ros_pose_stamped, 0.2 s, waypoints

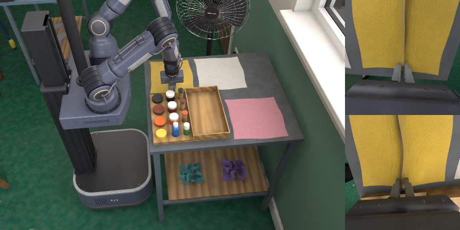R 385 17 14, 0 9 -100, 100 -2 0, 11. L 389 239 14, 0 -8 -100, -100 1 0, 7. Base. Camera 274 -1202 1238, 6 65 -76, 99 -10 -1
right_pose: {position: {x: 0.3849, y: 0.0166, z: 0.0141}, orientation: {x: -0.712, y: -0.701, z: -0.033, w: 0.032}}
right_gripper: {position: 0.0111}
left_pose: {position: {x: 0.3891, y: 0.2394, z: 0.0139}, orientation: {x: 0.704, y: -0.709, z: 0.027, w: 0.028}}
left_gripper: {position: 0.0075}
base: {forward: 0.0000, left: 0.0000, turn_left: 0.000}

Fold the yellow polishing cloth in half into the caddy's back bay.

right_pose: {position: {x: 0.3848, y: 0.0161, z: 0.0135}, orientation: {x: -0.712, y: -0.701, z: -0.031, w: 0.031}}
right_gripper: {position: 0.0081}
left_pose: {position: {x: 0.3890, y: 0.2399, z: 0.0122}, orientation: {x: 0.703, y: -0.710, z: 0.027, w: 0.028}}
left_gripper: {position: 0.0046}
